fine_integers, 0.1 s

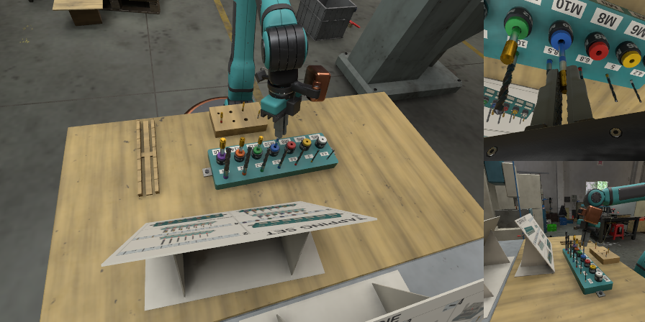R 431 -94 129, 24 9 -97, -34 94 0, 7. Camera 751 -438 627, -46 33 -83, 45 89 11
43092,-9391,12932,-5046,28373,628,712

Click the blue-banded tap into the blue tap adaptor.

43083,-9362,12338,-5042,28364,610,0
